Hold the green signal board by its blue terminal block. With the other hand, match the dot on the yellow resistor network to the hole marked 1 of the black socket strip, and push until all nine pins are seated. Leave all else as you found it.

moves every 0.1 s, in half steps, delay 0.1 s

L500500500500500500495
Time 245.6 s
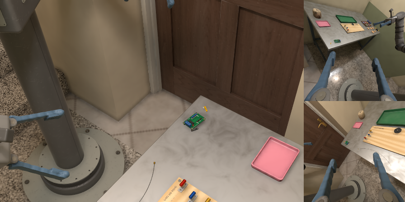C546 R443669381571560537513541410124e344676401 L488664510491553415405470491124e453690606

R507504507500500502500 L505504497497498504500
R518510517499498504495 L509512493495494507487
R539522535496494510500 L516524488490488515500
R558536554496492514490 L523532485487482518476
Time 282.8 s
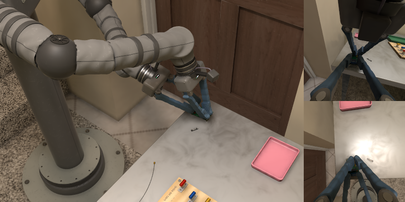C546 R529725446531593479445500417001e441637418 L521722454581531450447500415019e438698564

hold
R500508500
hold
hold
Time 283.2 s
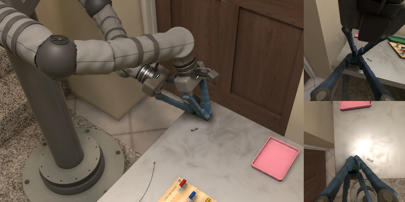C546 R529725446531593479445500416001e441638418 L521722454581531450447500415019e438698564

R500508500
R500510500
R502514500
R502516498
R502518498
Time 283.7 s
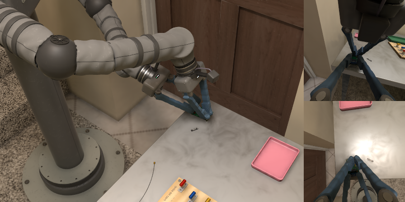C546 R529725446531593479445500417000e441638418 L521722454581531450447500415019e438698564

hold
R502518498
hold
hold
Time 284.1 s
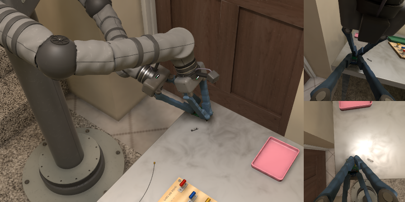C546 R529725445531593479445500417001e441638418 L521722454581531450447500415019e438698564

R500510500
R500504500
R500500500
R500496500
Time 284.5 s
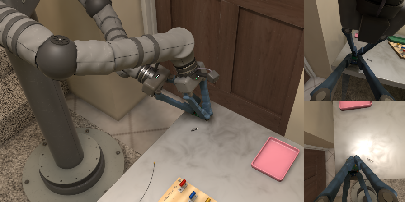C546 R529725446531593479445500416000e441638418 L521722454581531450447500415019e438698564

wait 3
R500500502
R500502502
R500504500
R500502500502500500510
R500502500500500500503
R500502500500500500500
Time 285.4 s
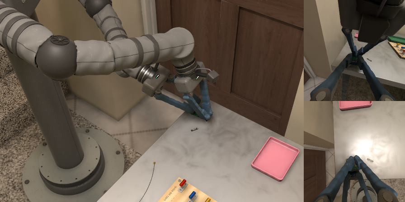C546 R529725445531593479445500416000e441638418 L521722454581531450447500415019e438698564

hold
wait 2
R500502500
R500490500
R498476498500500500504
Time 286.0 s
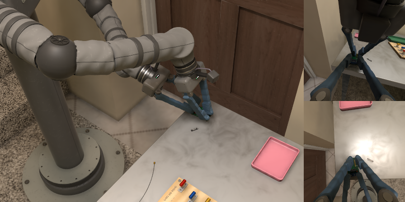C546 R529725446531593479445500416008e441638418 L521722454581531450447500415019e438698564

R486454486
R472438471500500500510
R456430457
R449430449500500500512
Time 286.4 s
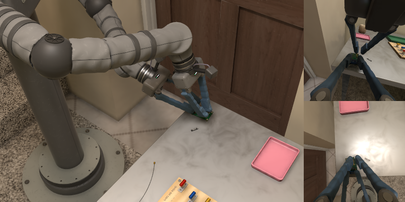C546 R527719444532593479445500416008e438634415 L521722454581531450447500415019e438698564

R455442454
R465460464
R481478481
hold
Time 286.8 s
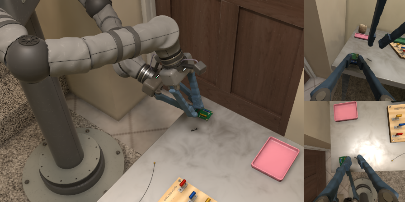C546 R519708436532592479445500416020e429628406 L521722454581531450447500415019e438698564

hold
hold
L500500500500500500510
hold
hold
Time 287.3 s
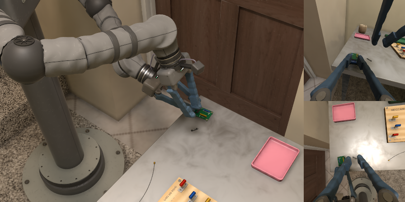C546 R518707435532593479445500416020e428627405 L521722454581531450447500415019e438698564

hold
hold
hold
L500498500
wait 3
L500498500
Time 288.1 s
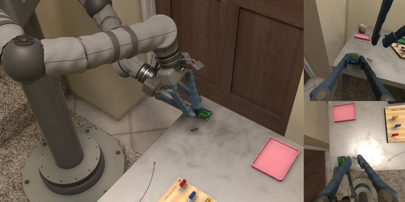C546 R518707435532593479445500416020e428627405 L521722454581531450447500415029e438698564

L491492505
L482484513500500500503
L471470528
L467458541500500500506
